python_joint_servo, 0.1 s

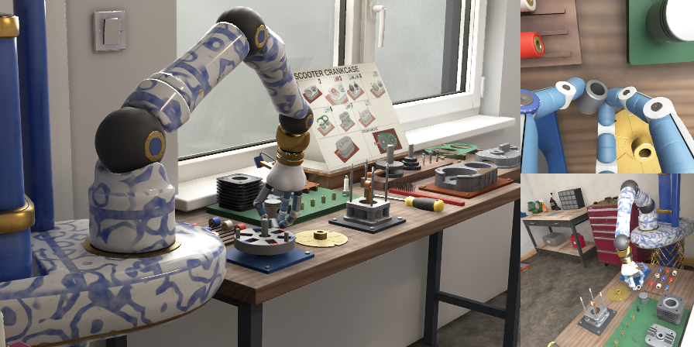R joints -29 56 8 78 7 42 38, 519 359 27, -3 21 -98, 98 -17 -7, 15, tips 0 -33 147, 7 2 146, -6 2 145. Torso joints 494. Base. Camera -354 -1316 567, 43 88 -22, 90 -44 1
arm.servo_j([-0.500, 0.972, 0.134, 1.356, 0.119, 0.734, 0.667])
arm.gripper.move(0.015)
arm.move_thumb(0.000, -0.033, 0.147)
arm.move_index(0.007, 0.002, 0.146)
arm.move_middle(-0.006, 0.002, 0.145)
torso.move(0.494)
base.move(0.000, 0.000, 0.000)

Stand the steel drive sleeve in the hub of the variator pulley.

arm.servo_j([-0.353, 0.962, 0.275, 1.444, 0.185, 0.609, 0.485])
arm.gripper.move(0.000)
arm.move_thumb(0.000, -0.024, 0.144)
arm.move_index(0.001, -0.004, 0.142)
arm.move_middle(-0.001, -0.003, 0.142)
